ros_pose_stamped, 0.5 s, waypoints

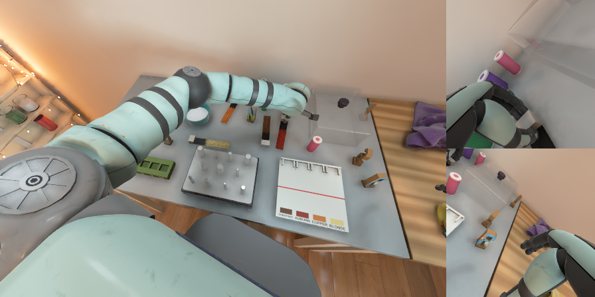R 391 -316 957, 0 0 -100, 100 0 0, 81, tips 13 -10 103, 18 89 104, 3 90 105. L 628 53 820, 0 0 -100, -99 -17 0, 22, tips 13 -22 104, 18 -57 105, 4 -57 105. Base. Head 28 52. Camera 127 34 1344, 43 29 -86, 47 -88 -7
right_pose: {position: {x: 0.3910, y: -0.3160, z: 0.9566}, orientation: {x: -0.707, y: -0.707, z: 0.000, w: 0.001}}
right_gripper: {position: 0.0806}
right_thumb: {thumb_x: 0.0126, thumb_y: -0.0103, thumb_z: 0.1033}
right_index: {index_x: 0.0178, index_y: 0.0890, index_z: 0.1043}
right_middle: {middle_x: 0.0034, middle_y: 0.0896, middle_z: 0.1053}
left_pose: {position: {x: 0.6283, y: 0.0526, z: 0.8202}, orientation: {x: -0.764, y: 0.645, z: 0.000, w: 0.001}}
left_gripper: {position: 0.0223}
left_thumb: {thumb_x: 0.0131, thumb_y: -0.0218, thumb_z: 0.1044}
left_index: {index_x: 0.0177, index_y: -0.0566, index_z: 0.1053}
left_middle: {middle_x: 0.0036, middle_y: -0.0568, middle_z: 0.1052}
base: {forward: 0.0000, left: 0.0000, turn_left: 0.000}
head: {pan: 0.490, tilt: 0.909}

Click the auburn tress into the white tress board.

left_pose: {position: {x: 0.6286, y: 0.0527, z: 0.8205}, orientation: {x: -0.764, y: 0.645, z: 0.000, w: 0.001}}
left_gripper: {position: 0.0030}
left_thumb: {thumb_x: 0.0139, thumb_y: -0.0363, thumb_z: 0.1008}
left_index: {index_x: 0.0177, index_y: -0.0468, index_z: 0.1031}
left_middle: {middle_x: 0.0036, middle_y: -0.0509, middle_z: 0.1041}
